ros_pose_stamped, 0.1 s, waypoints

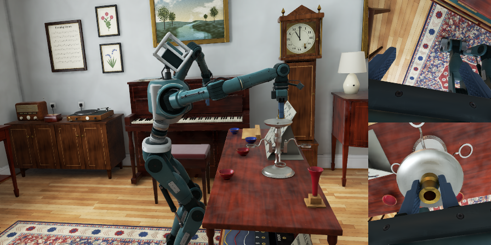R 550 -462 294, 0 0 -100, -27 -96 0, 31. L 299 379 244, 0 -1 -100, -6 -100 1, 110. Base. Camera 50 -1879 592, 3 98 -21, 100 -4 -6
right_pose: {position: {x: 0.5496, y: -0.4616, z: 0.2936}, orientation: {x: -0.991, y: 0.135, z: 0.000, w: 0.001}}
right_gripper: {position: 0.0305}
left_pose: {position: {x: 0.2989, y: 0.3792, z: 0.2441}, orientation: {x: 1.000, y: -0.029, z: -0.002, w: 0.005}}
left_gripper: {position: 0.1100}
base: {forward: 0.0000, left: 0.0000, turn_left: 0.000}

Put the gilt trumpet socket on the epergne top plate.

right_pose: {position: {x: 0.5489, y: -0.4604, z: 0.2922}, orientation: {x: -0.991, y: 0.136, z: 0.000, w: 0.001}}
right_gripper: {position: 0.0015}
left_pose: {position: {x: 0.2989, y: 0.3792, z: 0.2439}, orientation: {x: 1.000, y: -0.025, z: -0.001, w: 0.006}}
base: {forward: -0.0001, left: 0.0001, turn_left: 0.000}
